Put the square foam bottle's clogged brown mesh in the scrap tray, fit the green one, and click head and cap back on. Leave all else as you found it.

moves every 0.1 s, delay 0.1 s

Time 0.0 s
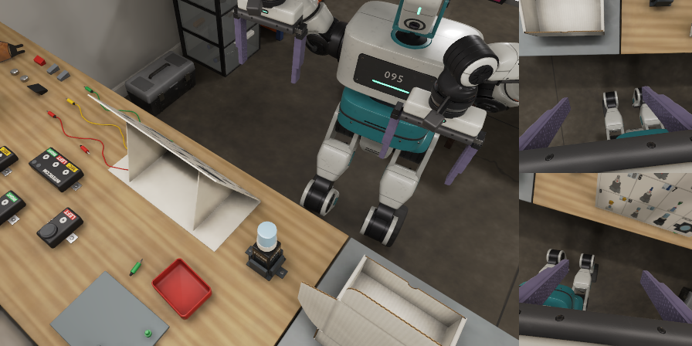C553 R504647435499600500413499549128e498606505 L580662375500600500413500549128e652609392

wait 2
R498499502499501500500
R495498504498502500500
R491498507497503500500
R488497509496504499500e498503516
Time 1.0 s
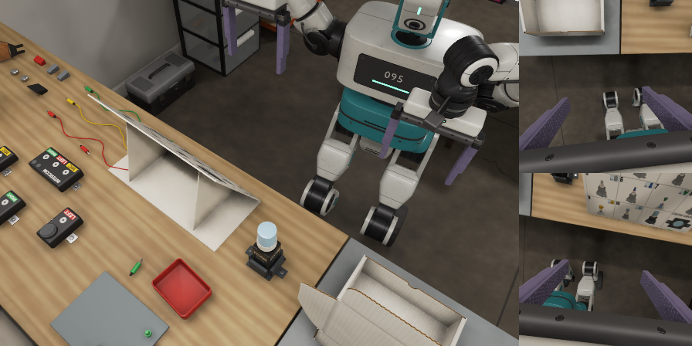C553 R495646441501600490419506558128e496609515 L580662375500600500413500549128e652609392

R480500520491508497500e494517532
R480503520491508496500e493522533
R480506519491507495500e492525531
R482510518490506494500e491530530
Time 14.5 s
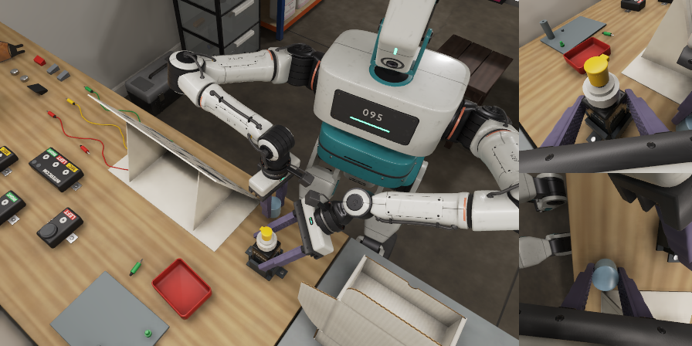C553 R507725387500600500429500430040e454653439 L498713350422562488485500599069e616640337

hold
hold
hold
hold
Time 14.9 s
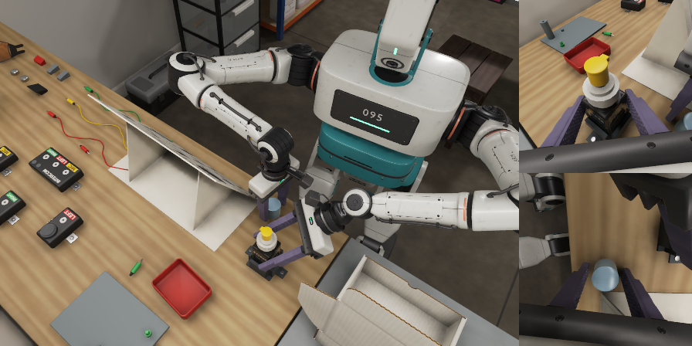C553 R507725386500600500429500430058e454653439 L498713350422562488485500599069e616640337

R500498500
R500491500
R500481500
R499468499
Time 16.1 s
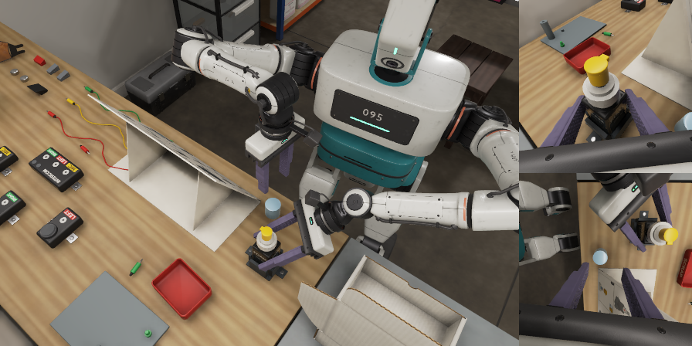C553 R506685380500600500429500430057e460636438 L498713350422561488485500599069e616640337

R493497450
R492501450e521499469
R492502454e521499472
R494502464
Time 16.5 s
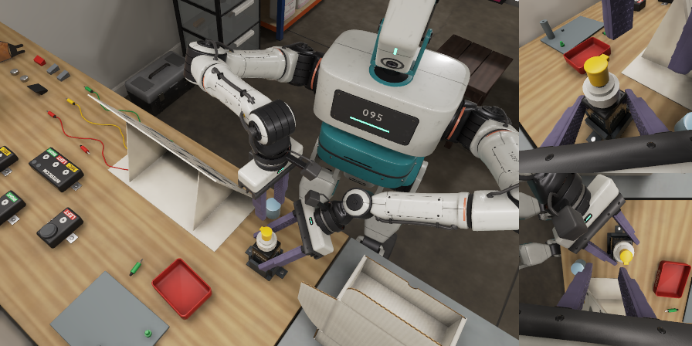C553 R504682359501600501429501430046e469635424 L498713350422562488485500599069e616640337

R496503476
R497502488
hold
hold
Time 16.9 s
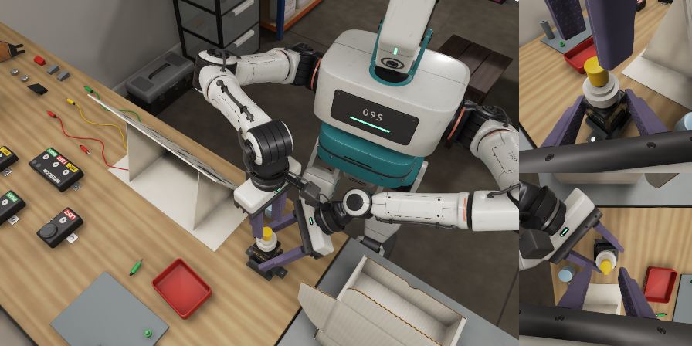C553 R502682351500600500429500430046e474635417 L498713350422562488485500599069e616640337

R500501499
R500501499500500500493
R500507499
R499514499
R499519500
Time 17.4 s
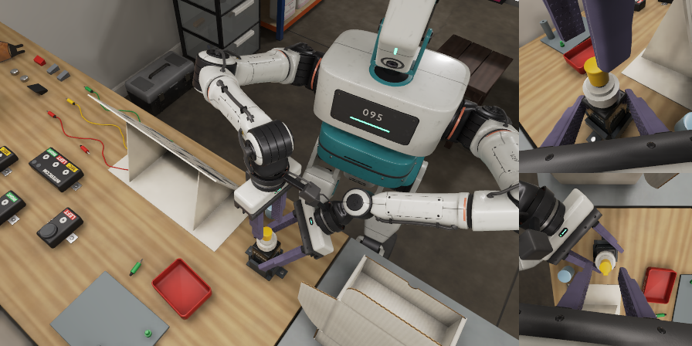C553 R502684351500600500429500430046e474636417 L498713350422562488485500599069e616640337

R499520499
R500517499
R500512500
R500506500
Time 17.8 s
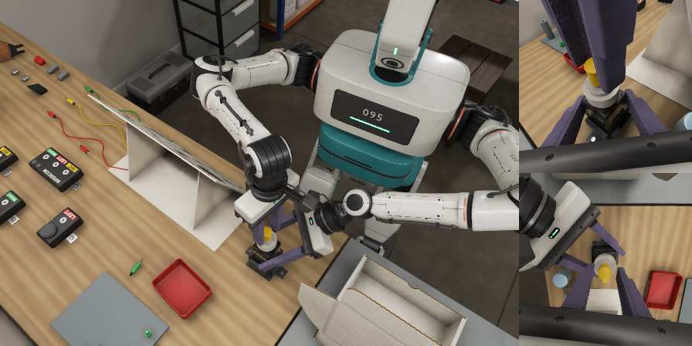C553 R502692350500600500429500430039e472640417 L498713350422562488485500599069e616640337

hold
hold
R499500500500500500461
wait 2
R500500499
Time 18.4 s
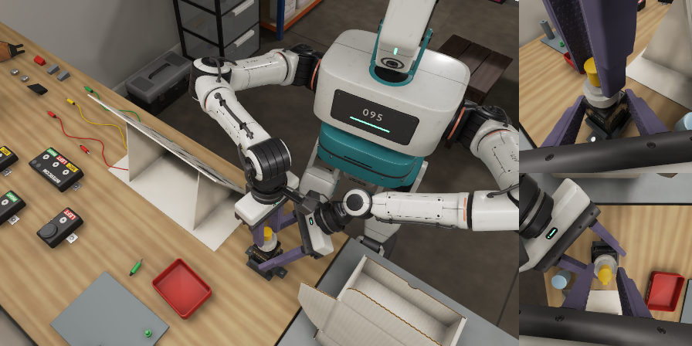C553 R502693351500600500429500430039e471640417 L498713350422562488485500599069e616640337

hold
hold
R500500500
R500496500
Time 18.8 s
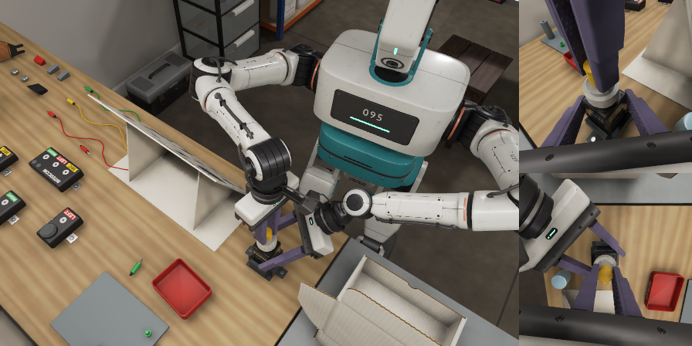C553 R502693350500600500429500430023e471640417 L498713350422562488485500599069e616640337

R500492500
R500490499e504492501
R500487499
R500482500
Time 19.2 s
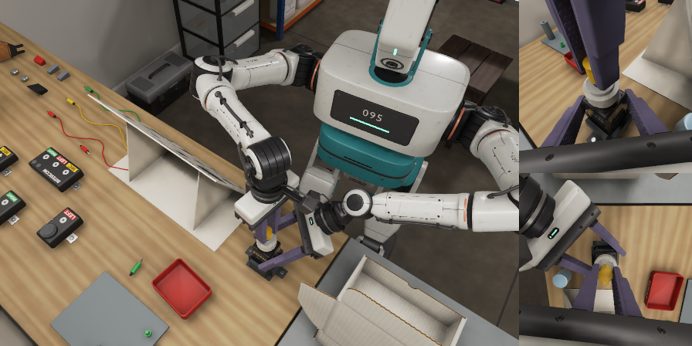C553 R502691350500600500429500430023e472639417 L498712350422561488485500599069e616640337

R500481500
R500481500
R499487499
R499496500
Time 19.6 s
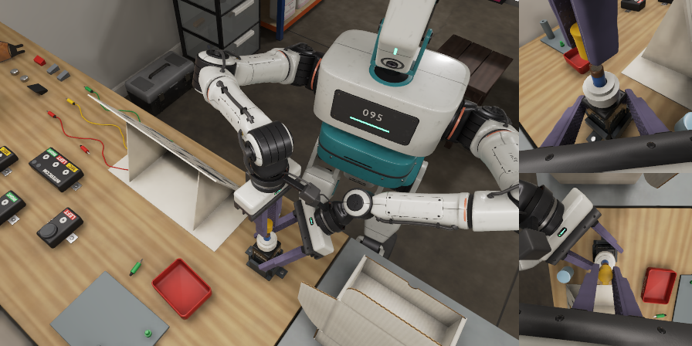C553 R502682350500600499429500430023e474636417 L499713350422561488485500599069e616640337

hold
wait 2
L500502500500500500527
L500501500
L500500500
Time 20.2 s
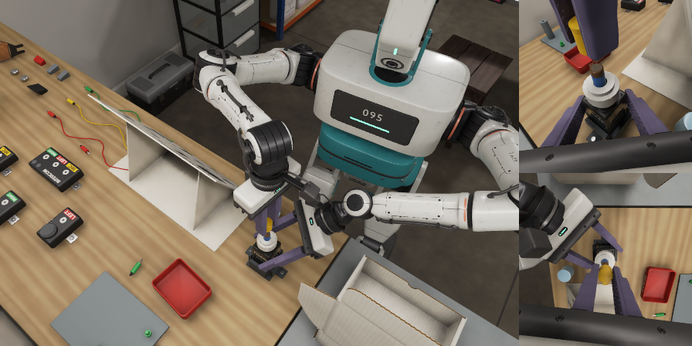C553 R502682351500600500429500430023e474635417 L499713350422562488485500599069e616640337

hold
hold
L501499500
L508497501
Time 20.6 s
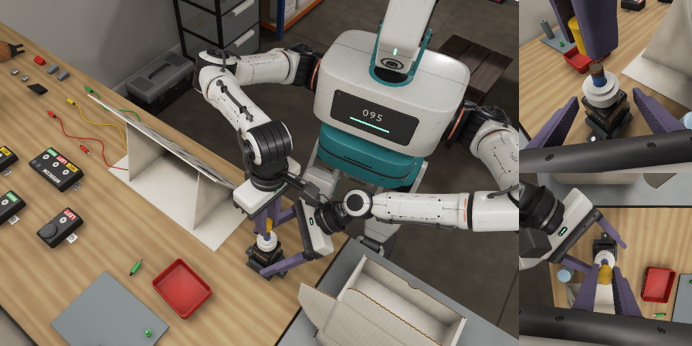C553 R502682350500600500429500430023e474635417 L499713350422562488485500599096e616640337

L516493502e514490502
L525488502501499498500e520480506
R501499501 L531485501502498495460
R504496505 L532484498503496492460
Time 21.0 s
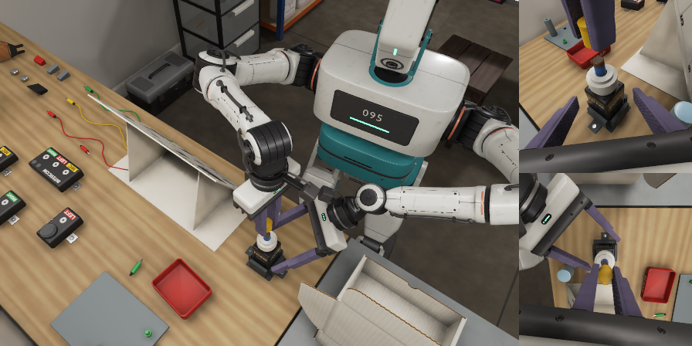C553 R502682350500600500429500430023e475635417 L507709351423563488484499599096e622636338

R507493512 L531484494504493489460e516461524
R514495523 L527484492505492486500e512471520
R521499533 L523485491506492485500
R525501539e489494518 L520486492507492485460
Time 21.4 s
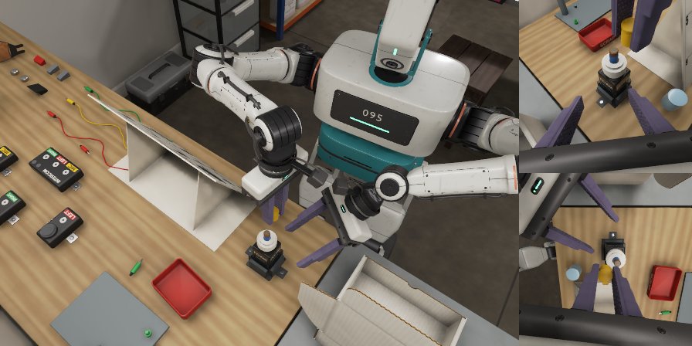C553 R507680358500600499429499430023e473634420 L520702348437576485473496596068e630621346

R525503541e490494518 L518487492507491485476
R524514538e490500514 L518488492506491485500
R520526532e490506509 L518488492506492486500
R512538520e490513504 L517487492506492486500
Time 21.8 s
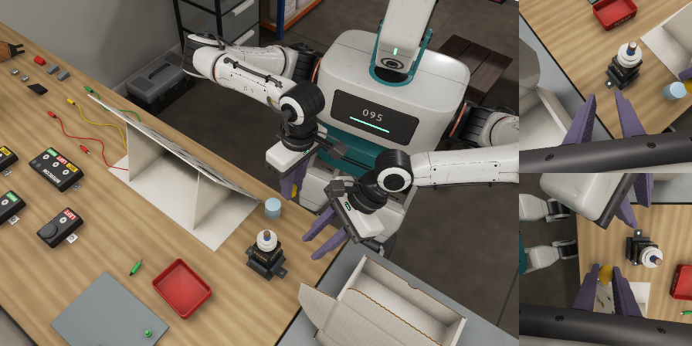C553 R517685374499600499429499430023e468632428 L528696345456589487460494592034e630618348

R505546509e491518499 L517487492506492486500
R501550502e492521496 L517486493506492485500
R500550500e493522495 L518486492506491485500
R500549500e494522495 L518486492506491486500
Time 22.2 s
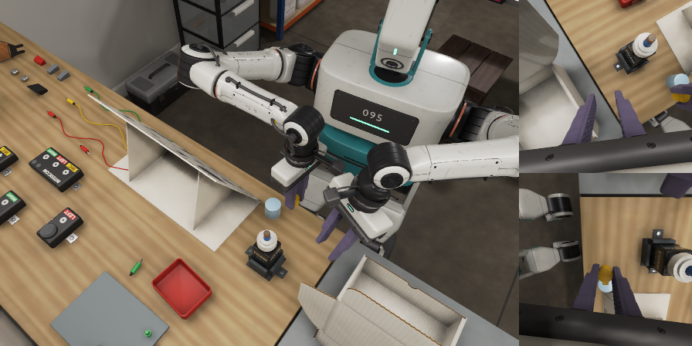C553 R519705378500600500429500430023e464639428 L536689341478597492448495585034e626616350

R500546500e496521494 L518487493506492486500
R500537500e497516496 L515489494505493488500
R500527500 L511491495504495491500
R501518500 L507495498502498495500
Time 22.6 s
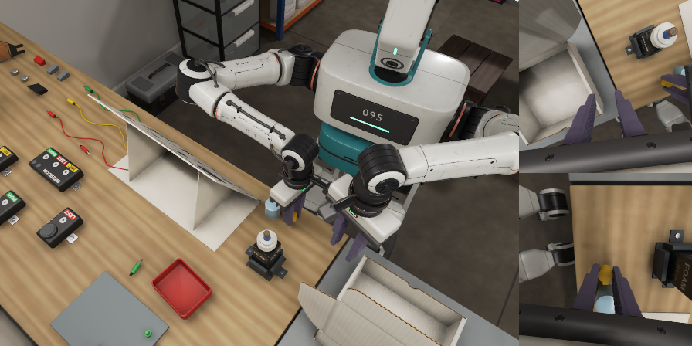C553 R519723378500600500429500430023e462648426 L543684339497600499438499579034e620615352

R501512499500500500517
R500506499
hold
hold
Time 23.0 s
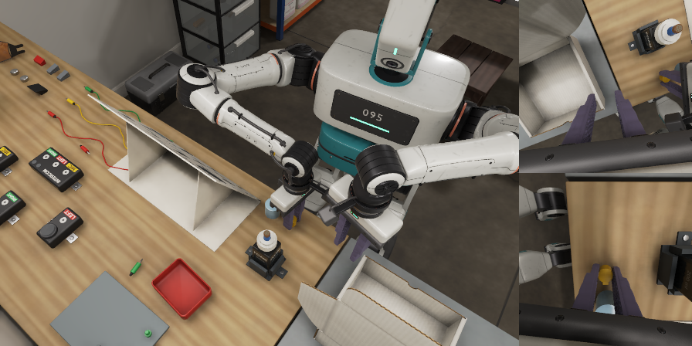C553 R520727378500600500429500429023e462651425 L544683338500600500438500578034e618616352

hold
hold
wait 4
R500498500
R500490500
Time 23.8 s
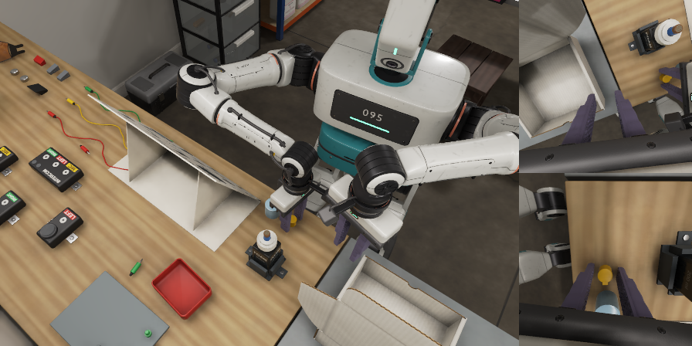C553 R519727378500600500429500430040e462651425 L544683338500600500438500578034e618616352

R500480500
R500467500
R500456500
R501449500499500498500e502478510
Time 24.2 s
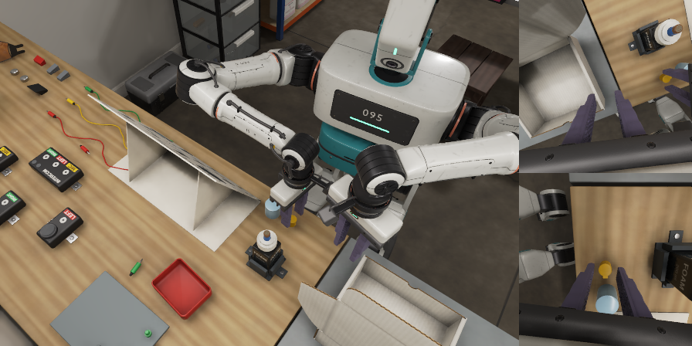C553 R519719378500600500429500430040e462647426 L544683338500600500438500578034e618616352

R502448499497500495494e499480515
R503453499493500491500e493489522
R503459497491500487500e488498526
R504465497490500486500
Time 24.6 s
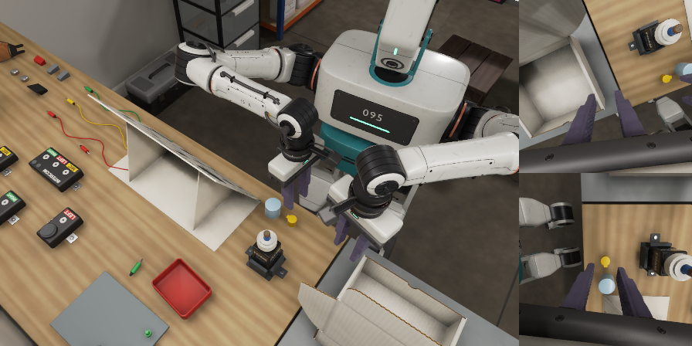C553 R520697378508600494429501430039e461640433 L544683338500600500438500578034e618616352

R504470497489500485500
R505473497489500485500
R504475497489500485500
R504475497489500485500
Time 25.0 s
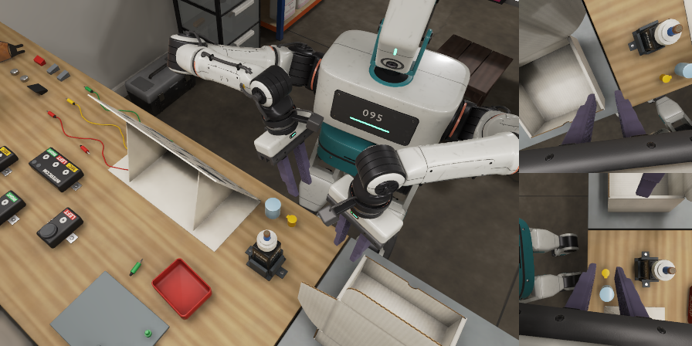C553 R522683376529593478430505429034e455643444 L544683338500600500438500578034e618616352

R504475497489500485500
R503478497491500487500
R502484498493500490500
R501491499
